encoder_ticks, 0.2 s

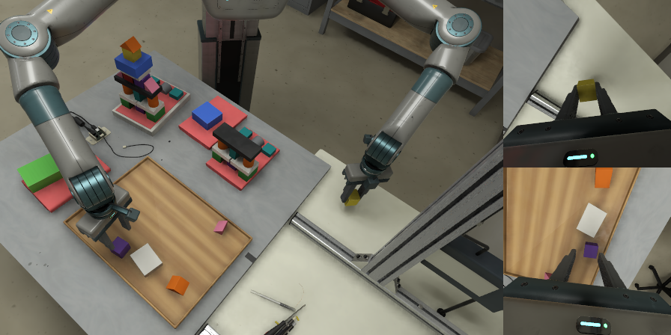R joints 75 49 -100 73 -93 67 -24, 659 -439 93, -1 1 -100, 75 -66 -1, 55. L joints 86 35 -124 86 -92 53 -130, 632 271 66, 1 0 -100, 5 100 1, 38. Torso joints 815. Base. Camera 1087 -263 1015, -53 21 -82, 21 97 11
2902,2609,916,2879,989,2813,1776,55,3030,2448,634,3028,1005,2655,567,38,815,0,0,2048

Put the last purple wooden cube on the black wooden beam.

2894,2604,917,2853,991,2802,1754,55,3030,2449,634,3028,1005,2655,567,0,815,0,0,2048
